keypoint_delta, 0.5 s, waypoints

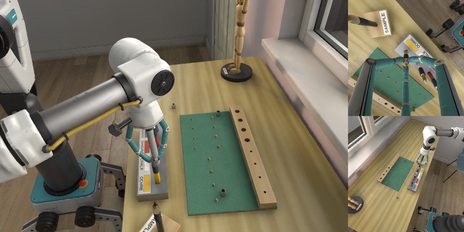R -96 542 460, 0 100 0, -30 0 95, 11, tips 0 -11 199, 10 6 198, -11 6 198. Base. Camera 1411, -5 65 76, 100 8 0

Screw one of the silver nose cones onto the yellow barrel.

R499501501477500514521500485t500509497i488494495m511493495
